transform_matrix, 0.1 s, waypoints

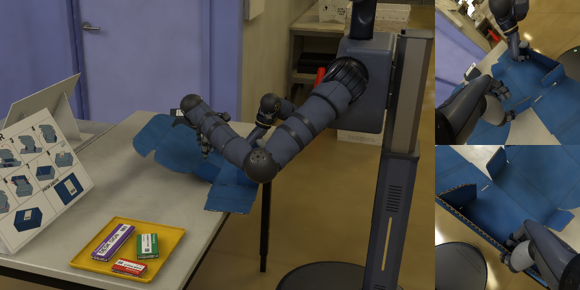R 351 4 784, -37 0 -93, 90 24 -35, 0, tips 15 29 122, 21 44 123, 5 43 123, -12 47 122, -28 84 110. L 483 183 884, 4 -3 -100, 4 100 -3, 28, tips 15 -25 125, 21 -68 125, 4 -69 125, -12 -69 121, -28 -71 109. Base. Camera -48 1661 1572, 29 -87 -39, -95 -32 1
right matrix: -0.221 0.904 -0.366 0.351 0.971 0.239 0.004 0.004 0.091 -0.354 -0.931 0.784; gripper: 0.000; thumb: 0.015 0.029 0.122; index: 0.021 0.044 0.123; middle: 0.005 0.043 0.123; ring: -0.012 0.047 0.122; little: -0.028 0.084 0.110
left matrix: -0.999 0.039 0.037 0.483 0.038 0.999 -0.028 0.183 -0.038 -0.027 -0.999 0.884; gripper: 0.028; thumb: 0.015 -0.025 0.125; index: 0.021 -0.068 0.125; middle: 0.004 -0.069 0.125; ring: -0.012 -0.069 0.121; little: -0.028 -0.071 0.109
base: 0.000 0.000 0.000

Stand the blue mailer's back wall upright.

right matrix: -0.222 0.901 -0.373 0.350 0.971 0.239 -0.001 0.004 0.088 -0.362 -0.928 0.782; thumb: 0.015 0.048 0.117; index: 0.019 0.030 0.116; middle: 0.005 0.036 0.119
left matrix: -0.999 0.021 0.037 0.484 0.020 0.999 -0.032 0.184 -0.038 -0.032 -0.999 0.883; thumb: 0.015 -0.025 0.124
